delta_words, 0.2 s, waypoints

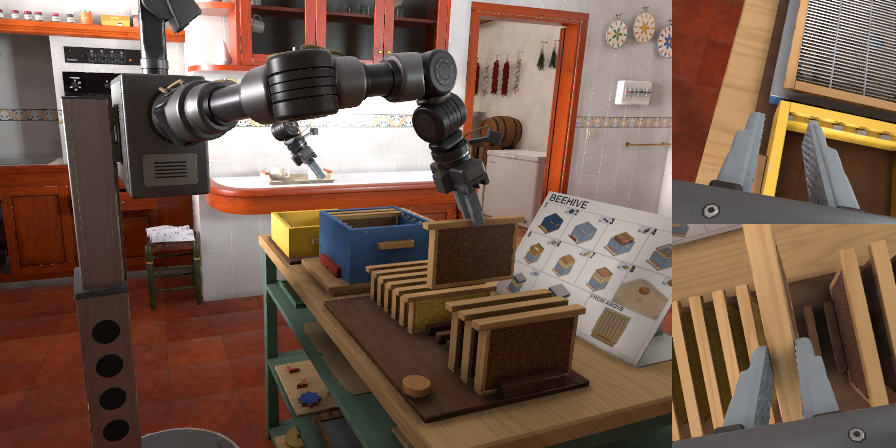R 267 201 918, 40 90 14, 34 0 -94, 19. L -55 234 1760, 58 79 21, 34 0 -94, 30. Base. Camera 470, 0 23 97, 100 -1 0

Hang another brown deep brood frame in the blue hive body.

R left 34 up 26 away 100 tipaway 0 close 19 L down 1 away 1 cw 1 B500500499
